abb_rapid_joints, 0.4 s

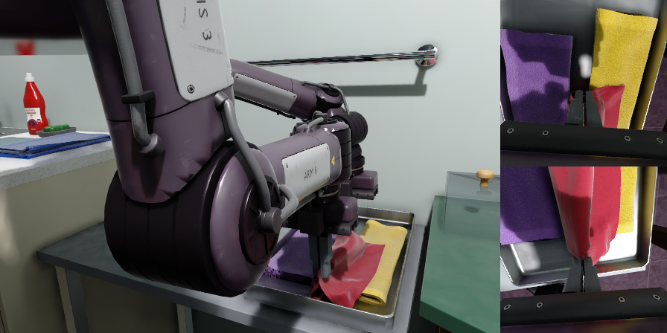R joints 5 1 -30 87 -25 -91 28, 411 -29 787, 1 -5 -100, 44 -90 6, 3. L joints 50 1 -43 30 -56 -51 -71, 590 71 778, 6 -3 -100, 45 -89 5, 2. Torso joints 815. Base. Camera 21 -429 1104, 53 81 -25, 83 -55 -4
T_ROB_R: MoveAbsJ [4.6,0.7,-29.6,86.6,-24.9,-90.9,28.5], vmax, fine, tool0;
T_ROB_R: g_MoveTo 2.6;
T_ROB_L: MoveAbsJ [49.6,1.2,-43.4,30.0,-56.3,-50.6,-70.8], vmax, fine, tool0;
T_ROB_L: g_MoveTo 2.2;
Set_torso [814.7];
Set_base [0.0,0.0,0.0];

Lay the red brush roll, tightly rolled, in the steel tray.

T_ROB_R: MoveAbsJ [5.1,1.0,-30.9,85.7,-24.4,-90.4,29.1], vmax, fine, tool0;
T_ROB_R: g_MoveTo 0.0;
T_ROB_L: MoveAbsJ [49.1,1.3,-44.0,29.7,-54.9,-49.6,-71.6], vmax, fine, tool0;
T_ROB_L: g_MoveTo 0.0;
